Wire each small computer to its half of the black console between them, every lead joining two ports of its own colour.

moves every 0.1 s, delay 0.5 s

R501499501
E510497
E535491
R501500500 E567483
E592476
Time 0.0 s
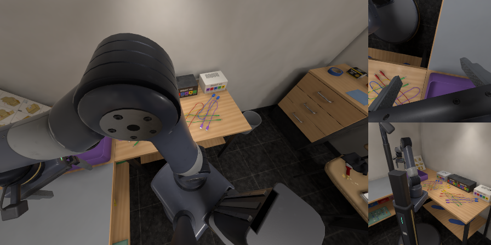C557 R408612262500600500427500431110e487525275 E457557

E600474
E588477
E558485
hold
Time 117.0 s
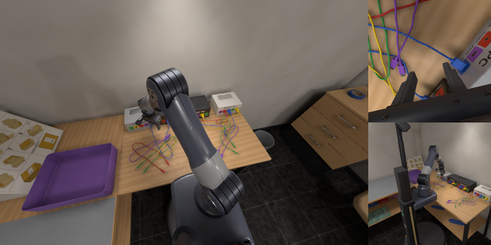C553 R452672366502600505414499551050e489555318 E488553

R514516491500532501500
R507515496500519500500
R503512498500509500500
R501507499
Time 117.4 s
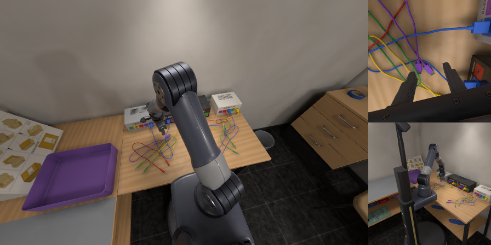C553 R464673359502600502456499590050e494549316 E488553

hold
hold
hold
R486508494492492500474
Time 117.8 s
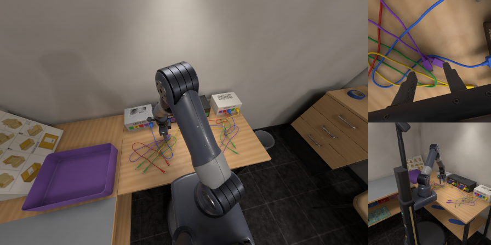C553 R469679357502600501494500600050e496550318 E488553

R475517489486485500500
R482516492490489500500
R496510496
R501509497499500501500
R502509498
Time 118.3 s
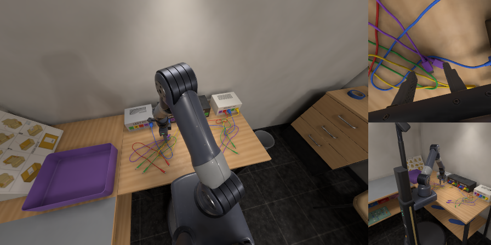C553 R469681356502600501495500600050e495551319 E488553

R501508499
R501506499
hold
hold
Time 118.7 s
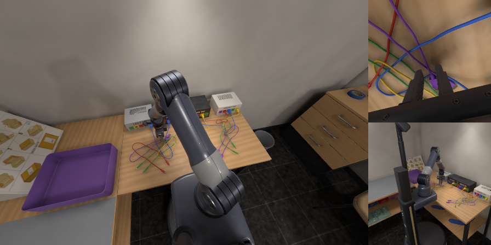C553 R462687353503599487481513597024e489559323 E488553

hold
R502499500
R504500500
R506500500
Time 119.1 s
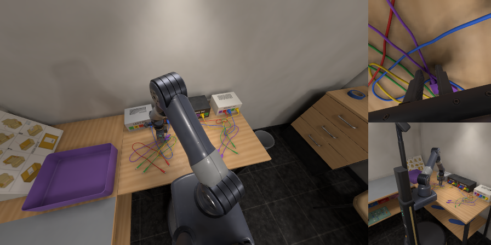C553 R462691353502599487481514597024e488562325 E488553

R507500500
R507499501
R507499501
R506499501
R506499501
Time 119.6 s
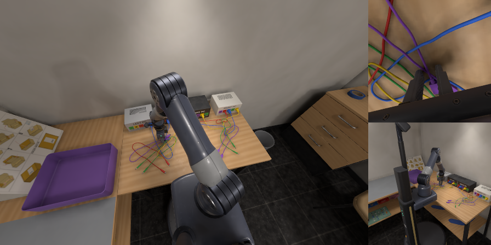C553 R463691353502599487481514597024e489562325 E488553

R506499501
R507500501
R507500501
R507499501
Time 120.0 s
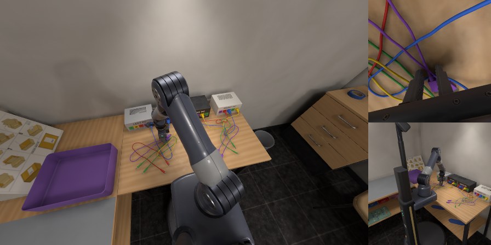C553 R465691353502599487481514597024e490561326 E488553

R506499501
hold
R502499500
hold
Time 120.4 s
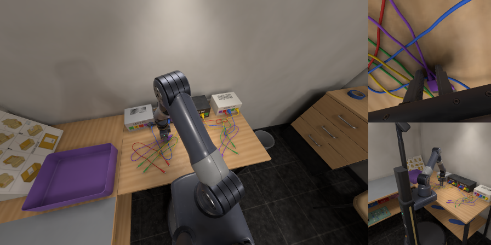C553 R467691354502599487481514597024e491561326 E488553

hold
hold
hold
hold
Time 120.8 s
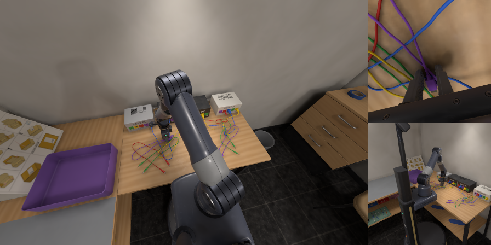C553 R469691354502599487481514597024e492561327 E488553

R501501499
R501501499501500499476
R501501499
hold
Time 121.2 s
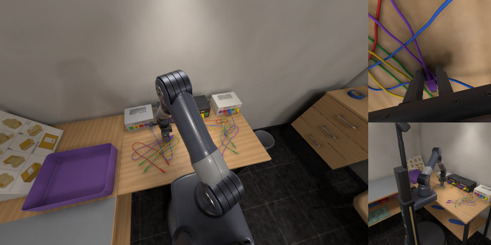C553 R470691355502599487481514597024e492561327 E488553

hold
hold
hold
hold
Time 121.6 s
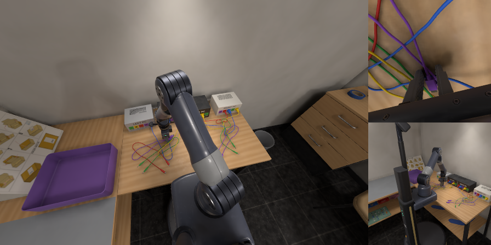C553 R469691355503599487481513597023e492561327 E488553

hold
hold
hold
R501500499499500500520
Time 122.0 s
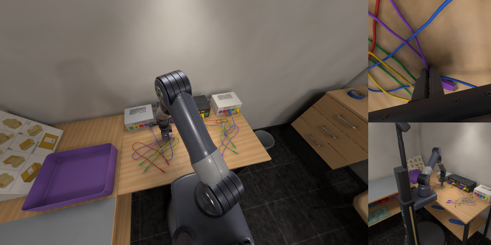C553 R470692355503599488481513597005e492561327 E488553

hold
hold
hold
hold
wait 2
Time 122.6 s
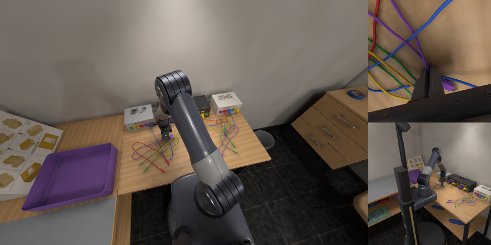C553 R470692354503599487481514597009e492561327 E488553

hold
hold
hold
R501490504502499501500
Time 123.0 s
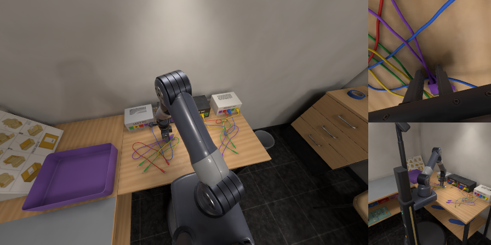C553 R470691354503599486481514597024e492561327 E488553

R501477505502495501526
R503467504503481501500
R505465505505466502500
R510469510505459503500
R515477515505458504500
R514497515504462504500
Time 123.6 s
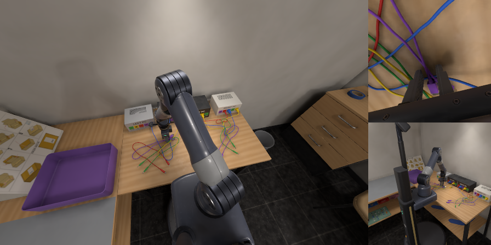C553 R470690354503599487480513597025e493559326 E488553

R511514511503465504500
R506518506501477503500
R503514502500490501500
R501507500
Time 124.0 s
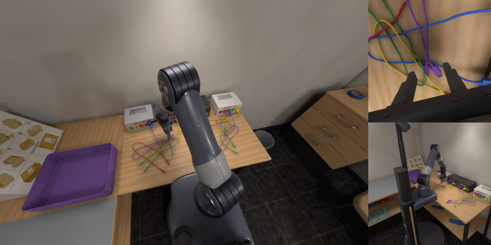C553 R472676358504600495440507579050e498550319 E488553

R500502499501499500500
hold
hold
R501499499500501500475
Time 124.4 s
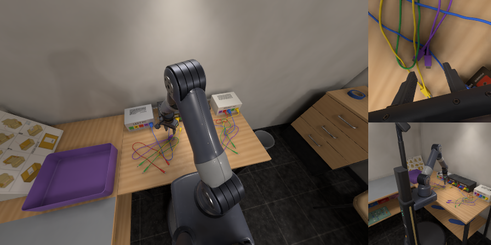C553 R476679363499600500409499542050e501550321 E488553

R502501500500504500500
R503504500500507500500
R503505501500509500500
R503505500500510500500
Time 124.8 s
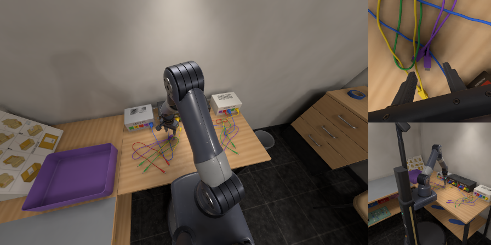C553 R476681363499600500408499539050e500552322 E488553

R503505500500510500500
R502504500500509500500
R502504501500509500500
R503504501500509500500
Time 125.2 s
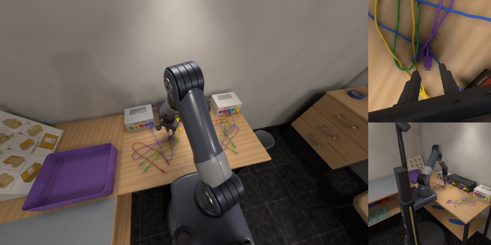C553 R477682363499600500410499544031e500552323 E488553

R503505501500509500500
R502505500500506500500
R501505499
R501505499
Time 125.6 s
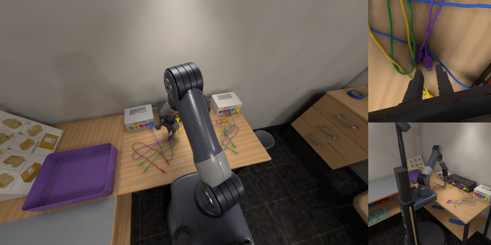C553 R477684363500600500418499557025e500554324 E488553

R501505499
R501505499
R501505499
R501505499
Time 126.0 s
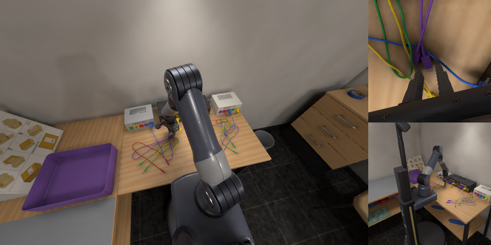C553 R478686364500600500425500567025e500555326 E488553

R501505499
R501505499
R500504499
hold
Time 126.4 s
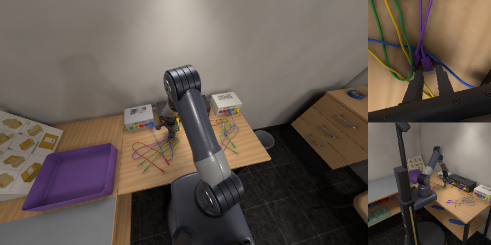C553 R478689364500600500426500567025e499557327 E488553

R501499499
hold
hold
hold
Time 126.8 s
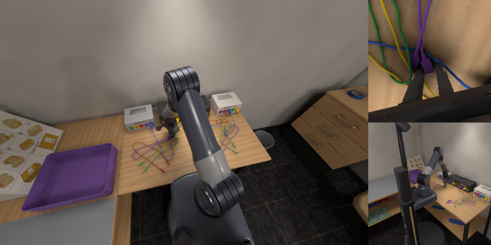C553 R478691364500600500425500567025e498558328 E488553

hold
hold
R499500497
R498499496
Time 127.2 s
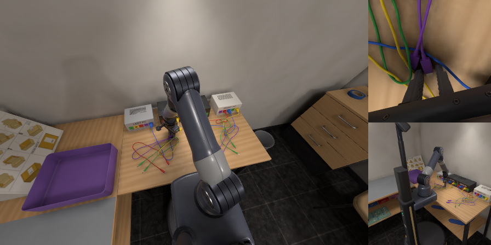C553 R478691364500600500425500567025e498558328 E488553

R497499495
R497500494
R497500494
R497500494
hold
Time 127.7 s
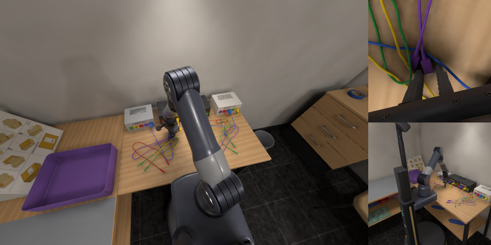C553 R478691364500600500425500567025e498558328 E488553

R499501497
hold
R500500498
R500500498
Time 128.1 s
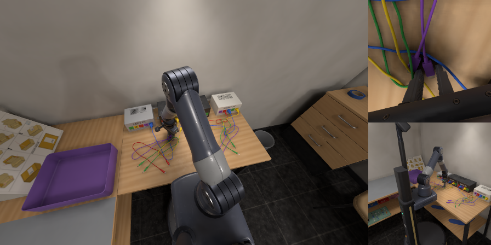C553 R477691362500600500425500567025e497558327 E488553

hold
hold
hold
R500500499499500501497
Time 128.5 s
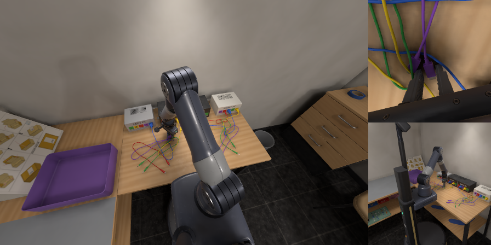C553 R476691361500600501425500567025e497558327 E488553

R500499500
R499498501
hold
R498499499
R498499498
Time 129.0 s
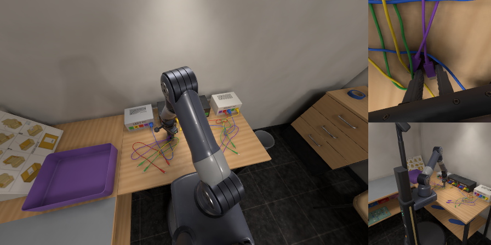C553 R476691361500600500425500567025e497558327 E488553

R498499497
hold
hold
R501500499
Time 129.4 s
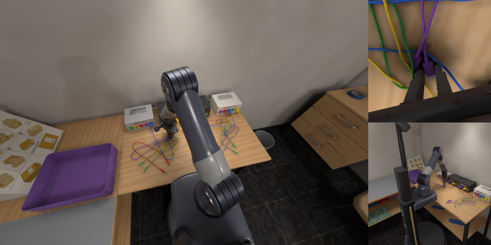C553 R476691362499600500425500566022e497558327 E488553

hold
hold
hold
R500501498500501499500
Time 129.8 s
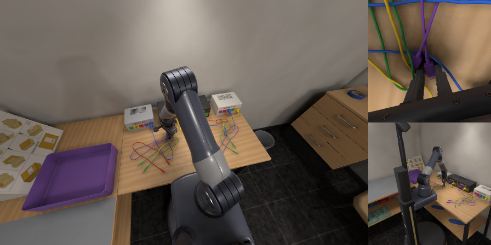C553 R475690361499600500425500566022e496558326 E488553

R499502497
hold
R499501497
R499501497
R499501497500500500479
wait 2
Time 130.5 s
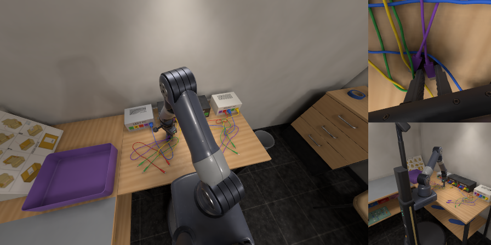C553 R474691361500600500426500567022e496558326 E488553

R501499500
hold
hold
R498491496
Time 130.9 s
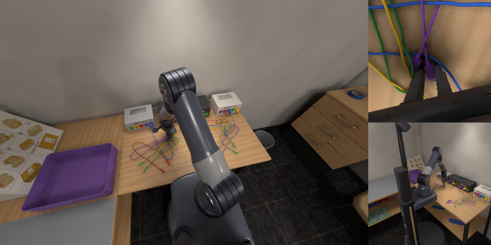C553 R474691360501600500426501567019e495558326 E488553

R495481493
R494470493500498500500
R497463498500494500500
R504468509502482499500
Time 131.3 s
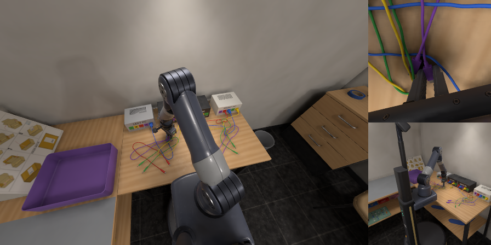C553 R474691360501600500426501567015e495558326 E488553

R510479521504469498500
R513490528504464498500
R514496531505464498500
R514500532506464499500
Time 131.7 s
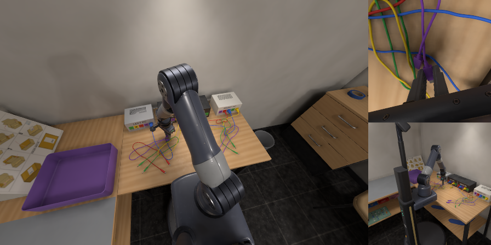C553 R472682358501600500424500565015e496553322 E488553

R513502531505465500500
R511507526504474500500
R506510520503485500500
R502510513501493500500
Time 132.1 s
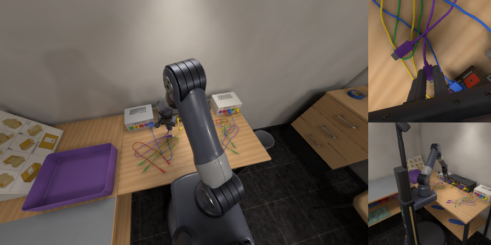C553 R475674368502600506403500525015e501549319 E488553

R500508507
R500504503
hold
hold
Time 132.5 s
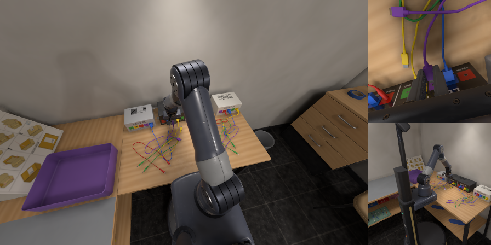C553 R480676380498599513402500481015e504552324 E488553

hold
hold
hold
R501500499
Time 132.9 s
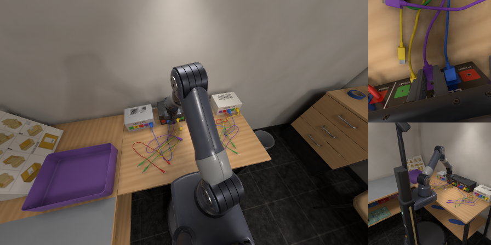C553 R480679384497599513402500478015e504555328 E488553

hold
R500501500
R500502502
R500503502501500501500
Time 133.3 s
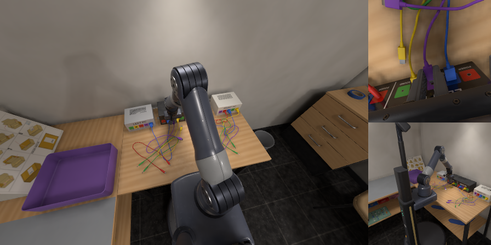C553 R480679383497599513402500478015e504555328 E488553

R500503502
R500503502
R500503503
R500501503
R500500503
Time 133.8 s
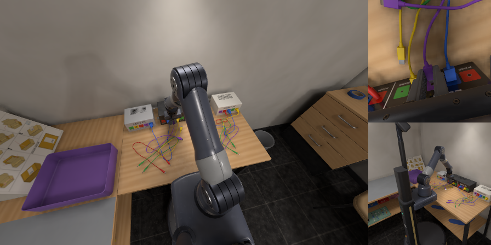C553 R480680384497599513402500478015e504556329 E488553

R500499503
R500499504
R500500504
R500500505
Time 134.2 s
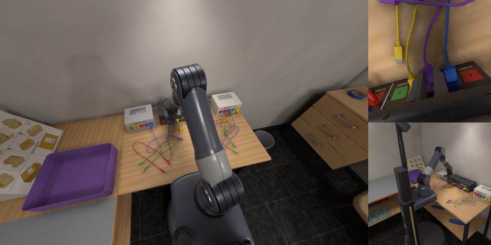C553 R480682385497599514402500478015e504557330 E488553

R499500506
R499500508
R499500509
R498500510
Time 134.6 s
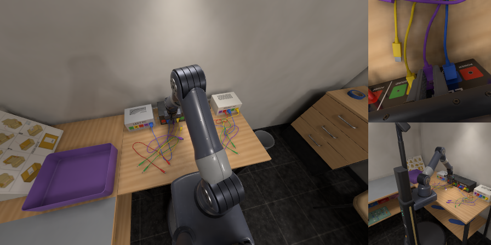C553 R479682387497599514402500478015e503558331 E488553

R498500511
R498500513
R498500513
R498500512
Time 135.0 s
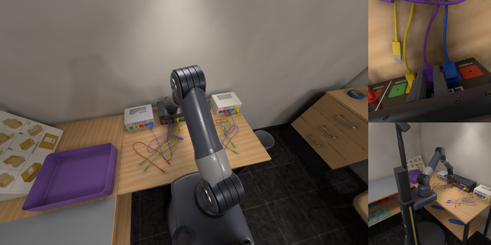C553 R479682388497599512402500478015e503559332 E488553

R500500501502500500500
hold
hold
hold
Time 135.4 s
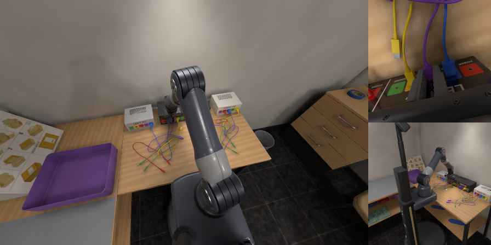C553 R479682389497599512402500478015e503560333 E488553

hold
hold
R501500501502500501510
R501500500
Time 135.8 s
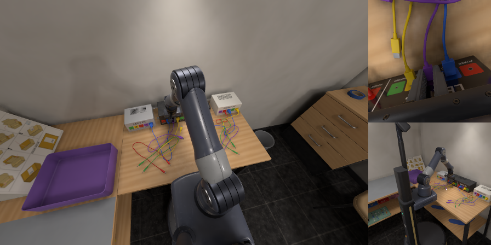C553 R479682389497599512402500478015e503559332 E488553

hold
R501497499
R501488497500501500500
R502480494500505500525
R504480488499519500500
R507485483498533500500
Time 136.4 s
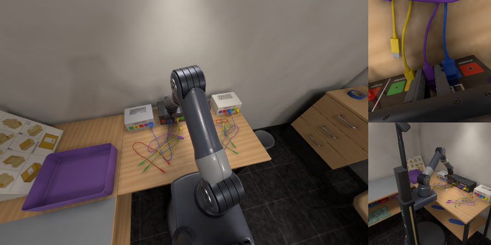C553 R479682389497599514402500478025e503559331 E488553

R510490480498539500500
R512494478498541501500
R513497478498540501500
R513499479498540501500
